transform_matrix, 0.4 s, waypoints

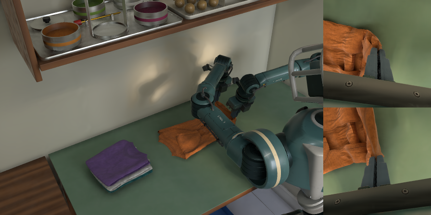R 469 33 108, 33 4 -94, 13 -99 1, 2. L 611 49 107, 17 2 -99, 13 -99 0, 3. Base. Camera -579 761 1075, 75 -28 -59, -38 -93 -4
right matrix: 0.935 0.133 0.329 0.469 0.128 -0.991 0.037 0.033 0.330 0.007 -0.944 0.108; gripper: 0.002
left matrix: 0.978 0.129 0.166 0.611 0.127 -0.992 0.024 0.049 0.167 -0.003 -0.986 0.107; gripper: 0.003
base: 0.000 0.000 0.000

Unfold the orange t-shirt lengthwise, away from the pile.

right matrix: 0.935 0.133 0.330 0.471 0.125 -0.991 0.045 0.021 0.333 -0.001 -0.943 0.104; gripper: 0.004
left matrix: 0.976 0.130 0.175 0.613 0.126 -0.991 0.031 0.036 0.178 -0.008 -0.984 0.103; gripper: 0.005
